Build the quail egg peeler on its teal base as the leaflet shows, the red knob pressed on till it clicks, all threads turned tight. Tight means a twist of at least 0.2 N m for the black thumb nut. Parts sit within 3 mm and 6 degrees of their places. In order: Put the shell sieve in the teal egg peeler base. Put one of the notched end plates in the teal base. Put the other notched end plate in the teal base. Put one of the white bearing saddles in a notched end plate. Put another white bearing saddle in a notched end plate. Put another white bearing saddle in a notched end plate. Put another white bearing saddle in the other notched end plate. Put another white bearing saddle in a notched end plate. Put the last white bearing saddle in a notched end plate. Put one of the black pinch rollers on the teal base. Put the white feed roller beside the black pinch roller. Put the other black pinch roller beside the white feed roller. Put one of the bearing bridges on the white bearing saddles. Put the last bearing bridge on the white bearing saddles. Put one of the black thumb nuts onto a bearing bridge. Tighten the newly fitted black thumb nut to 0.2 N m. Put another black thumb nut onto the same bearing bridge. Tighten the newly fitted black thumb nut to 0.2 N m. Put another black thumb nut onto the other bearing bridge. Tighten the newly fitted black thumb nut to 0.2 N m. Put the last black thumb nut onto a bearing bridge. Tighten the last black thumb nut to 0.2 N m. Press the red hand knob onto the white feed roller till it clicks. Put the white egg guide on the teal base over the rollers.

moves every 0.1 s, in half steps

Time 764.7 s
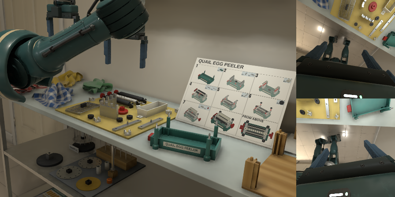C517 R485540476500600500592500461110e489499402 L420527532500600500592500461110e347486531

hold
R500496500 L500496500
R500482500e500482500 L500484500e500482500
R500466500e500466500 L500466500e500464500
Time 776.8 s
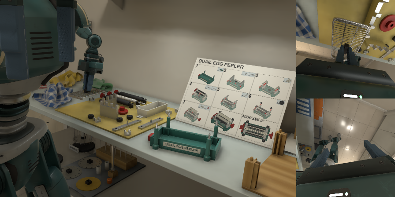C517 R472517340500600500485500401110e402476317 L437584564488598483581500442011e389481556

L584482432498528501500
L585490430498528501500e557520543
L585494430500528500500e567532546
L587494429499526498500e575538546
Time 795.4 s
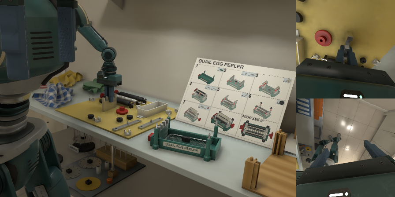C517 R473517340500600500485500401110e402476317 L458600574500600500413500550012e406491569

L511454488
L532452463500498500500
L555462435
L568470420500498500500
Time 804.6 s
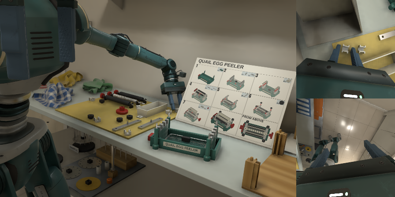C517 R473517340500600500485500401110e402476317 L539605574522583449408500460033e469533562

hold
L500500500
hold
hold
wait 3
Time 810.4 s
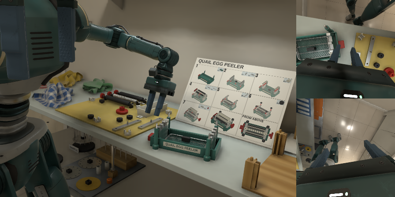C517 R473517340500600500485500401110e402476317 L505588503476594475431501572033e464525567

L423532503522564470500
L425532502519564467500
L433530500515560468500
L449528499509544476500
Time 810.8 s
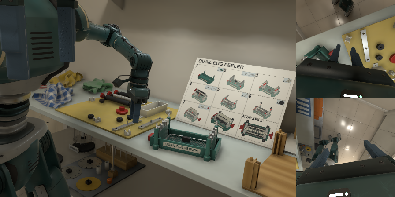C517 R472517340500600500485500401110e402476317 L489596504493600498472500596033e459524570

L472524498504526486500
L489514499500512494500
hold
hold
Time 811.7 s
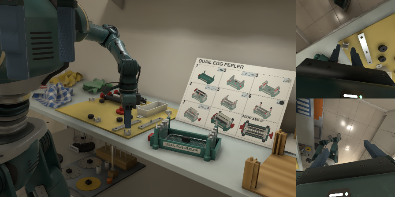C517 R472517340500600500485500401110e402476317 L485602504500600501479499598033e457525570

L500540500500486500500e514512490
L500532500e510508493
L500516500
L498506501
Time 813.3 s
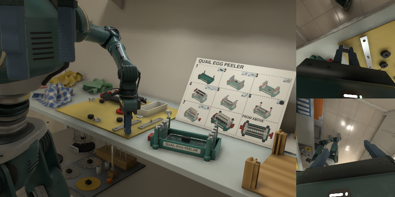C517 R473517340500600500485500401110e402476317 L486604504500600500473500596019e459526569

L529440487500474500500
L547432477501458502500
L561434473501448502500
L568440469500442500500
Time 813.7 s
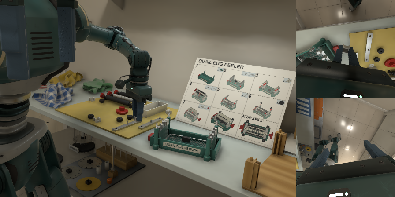C517 R473517340500600500485500401110e402476317 L496590499500600500444499583019e464526567

L572452467500438500500
L575468466500436500500
L572488467500436500500
L562506470500444500500
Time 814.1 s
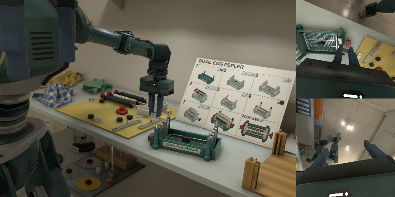C517 R473517340500600500485500401110e402476317 L512585492499600500412499548019e476530559

L538518482500466500500
L515520493499488498500
L502514499
hold
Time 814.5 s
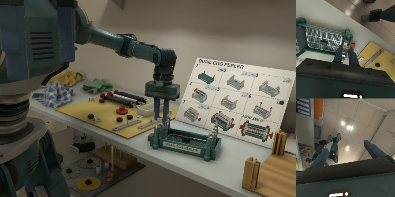C517 R472517340500600500485500401110e402476317 L515588490499600500408499539019e479533555

hold
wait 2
L498504501
L498506501
L498508501
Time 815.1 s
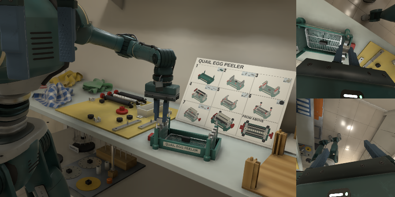C517 R473517340500600500485500401110e402476317 L515589490499600500408499539019e479533555

L498508501
L500510500
L500514500
L499524498
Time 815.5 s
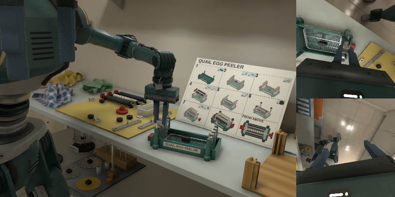C517 R473517340500600500485500401110e402476317 L515591490499600500408499539019e479534555

L500528500e501504497
L501520502
hold
hold
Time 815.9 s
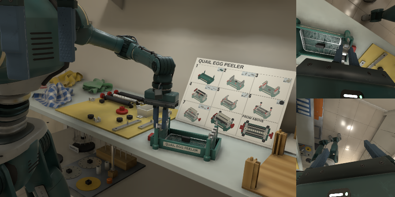C517 R472517340500600500485500401110e402476317 L515595490499600500408500539019e479534555

hold
L501500502500500500511
hold
hold
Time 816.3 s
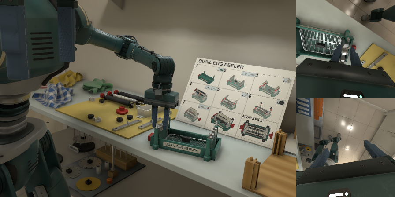C517 R473517340500600500485500401110e402476317 L515595490499600500408500539030e478534555

hold
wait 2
L501476502500498500503
L503452510500496500500
L507442542496486501500
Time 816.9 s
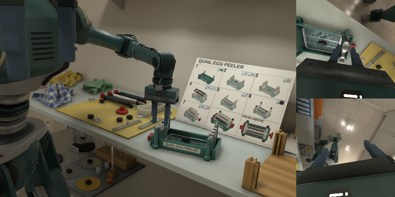C517 R473517340500600500485500401110e402476317 L515590491500600500407500538033e478532556

L510444574492476502500
L513452596489470504500
L514462600489468504500
L517472602488466502500
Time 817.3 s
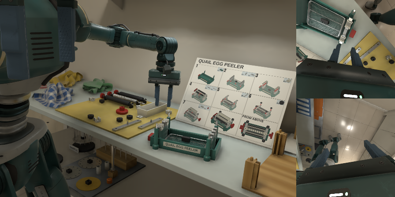C517 R472517340500600500485500401110e402476317 L518579510498600492402500518033e466523567

L518482605488464502500
L517496608489464499500
L517510608489464499500
L517524603489466499500
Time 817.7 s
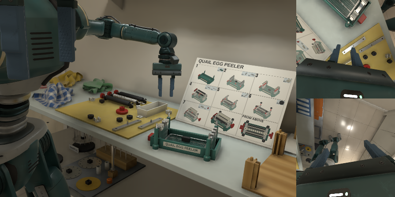C517 R472517340500600500485500401110e402476317 L521578532502599483400500491033e453516573

L517536602489468497500
L516548598491468497500
L517554595491468497500
L517558589491470497500
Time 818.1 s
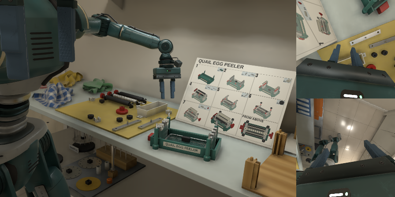C517 R472517340500600500485500401110e402476317 L525587554509597476406500467033e449514574

L513558582492474496500
L510550558495482497500
L504538534497488499500
L502520514
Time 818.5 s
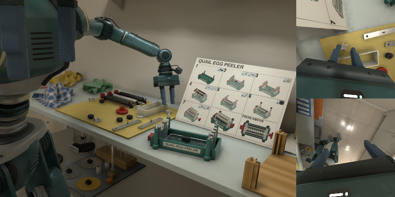C517 R473517340500600500485500401110e402476317 L527598567514595473412500453033e451517573

hold
hold
hold
hold
L503514495
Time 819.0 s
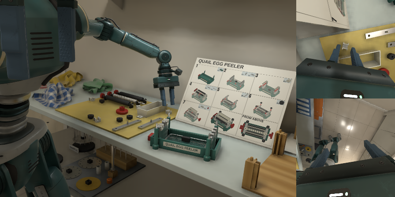C517 R473517340500600500485500401110e402476317 L527599567514595473412500453033e451517573

L504530492
L503536495498502501500
L501530497
L500516500500500500500
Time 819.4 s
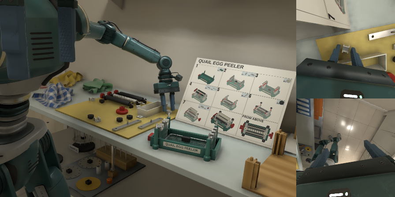C517 R473517340500600500485500401110e402476317 L528606566514595472411499453033e453521572

L499504498
hold
hold
hold
L500500500500500500467
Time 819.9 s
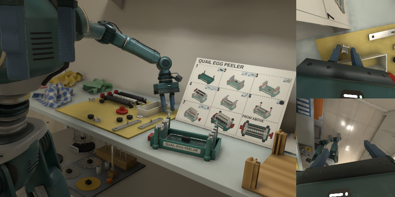C517 R473517340500600500485500401110e402476317 L528606566514595473412500453033e453521572

hold
hold
hold
hold
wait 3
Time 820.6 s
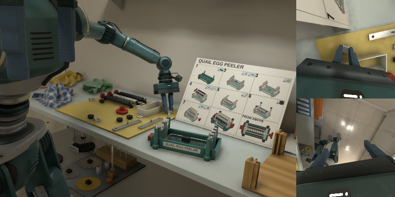C517 R473517340500600500485500401110e402476317 L528606566514595473412500453019e453521572

L500474500
L499446498
L498422486500504500500
L494416466500510500500
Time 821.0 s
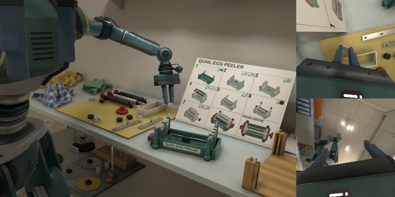C517 R472517340500600500485500401110e402476317 L527593564514595473411500455019e450516573

L489444436500520500500
L482478407498532501500
L478494394498538501500
L477492392500542500500
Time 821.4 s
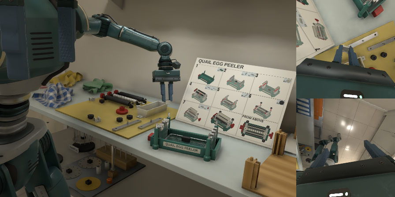C517 R473517340500600500485500401110e402476317 L523588545507595470403500478019e448514574

L476482394500546500500
L476474394498548501500
L480474395499546503500e537514491
L484478394499544503500e547520483
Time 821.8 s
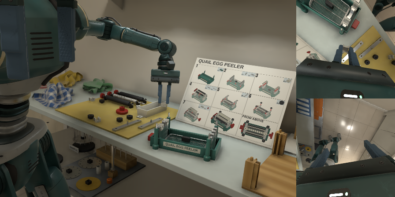C517 R472517340500600500485500401110e402476317 L518583521496595470401499513019e454517572

L490486392500540500500
L491502396500534500500
L497510403498528501500
L500518418498520501500
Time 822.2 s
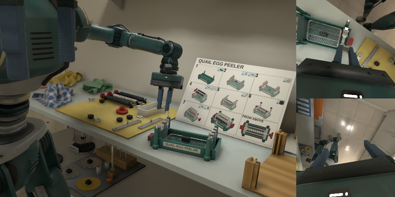C517 R473517340500600500485500401110e402476317 L517583500488595471407499536019e466524566

L502524451500510500500
L501522483500504500500
L499514498
hold
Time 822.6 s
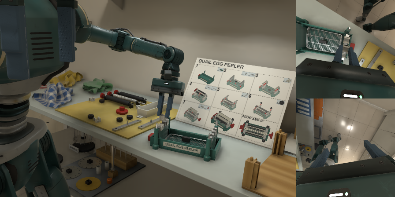C517 R473517340500600500485500401110e402476317 L517587496487595472408499539019e471528563

hold
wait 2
L501504502
L501510502499498498500
L501510502
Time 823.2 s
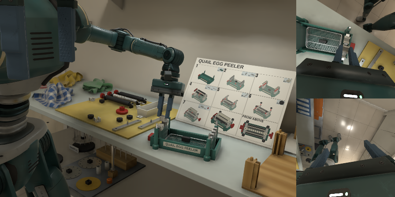C517 R473517340500600500485500401110e402476317 L517588496488595472408500539019e470528563

L501508502
L500510500
L500516500
L500522500
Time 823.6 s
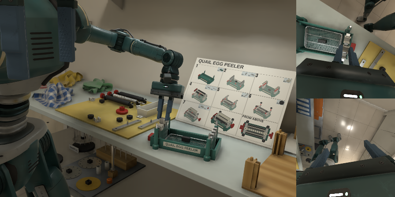C517 R473517340500600500485500401110e402476317 L517590496488595471408500538019e470529563

L501528502
L501520502
hold
hold
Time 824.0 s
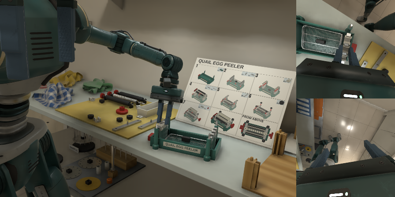C517 R472517340500600500485500401110e402476317 L517594496488595471408500538019e470530563

L501504502501500502511
hold
hold
hold
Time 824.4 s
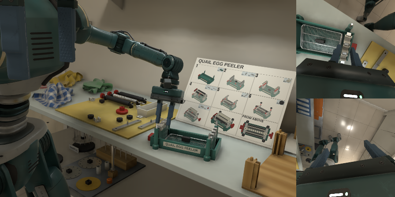C517 R473517340500600500485500401110e402476317 L517594496487595471408499538030e470530563

hold
hold
hold
L500474500500500500503
L498448507502498499500
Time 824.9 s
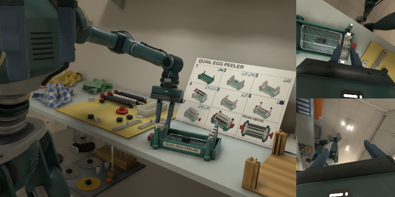C517 R473517340500600500485500401110e402476317 L517592496487595471408499538031e470530563

L491440538504490499500
L480450571508482498500
L473470594510476497500
L470488606511474496500
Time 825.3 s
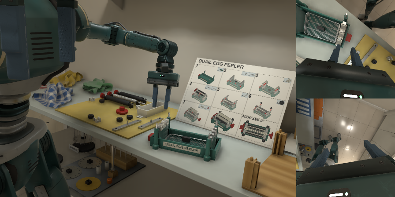C517 R473517340500600500485500401110e402476317 L514582510493597475404500527033e460521570

L470498612512472498500
L469504610512472498500
L469512610513472500500
L469516610513474500500
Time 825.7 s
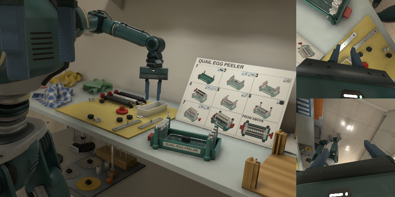C517 R472517340500600500485500401110e402476317 L507583533498598483400499506033e443509575

L469522610513474500500
L469528608513472500500
L467534604513472502500e466480500
L467536604511474503500
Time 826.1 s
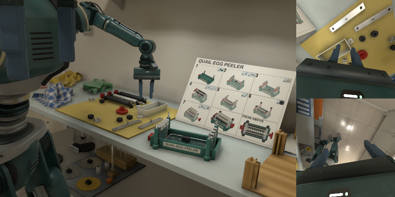C517 R472517340500600500485500401110e402476317 L500589557500600492401499485033e433502575

L471538601511476501500
L471540595511476503500
L479536567509482501500
L489530539506490500500
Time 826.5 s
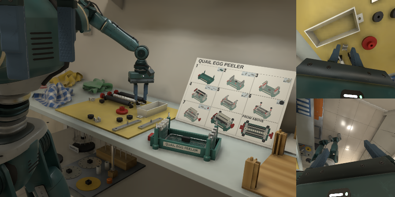C517 R473517340500600500485500401110e402476317 L494597576500600499405499469033e432500575

L495518516
hold
hold
hold
hold
